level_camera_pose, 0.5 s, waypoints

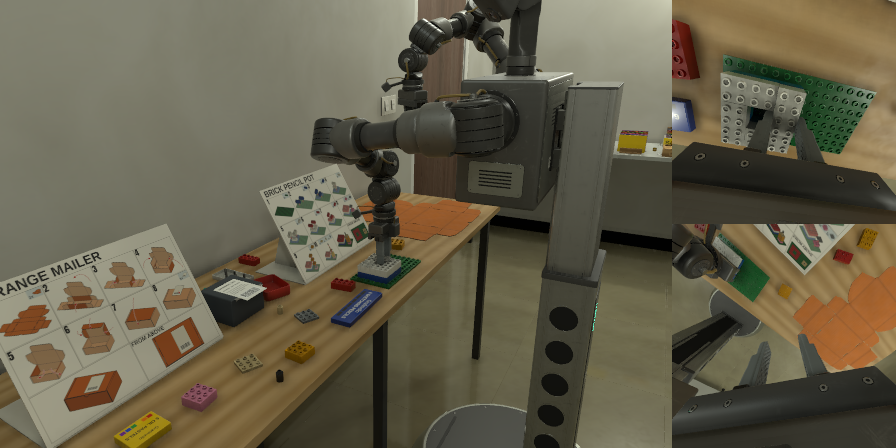R 234 231 1604, 0 100 0, -35 0 94, 39. L 128 584 1395, 0 100 0, 54 0 84, 30. Base. Camera 633, -1 32 95, 100 3 0
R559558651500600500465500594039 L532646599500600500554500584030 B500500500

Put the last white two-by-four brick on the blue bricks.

R558558651500600500464500593039 L532647599500600500555500583041
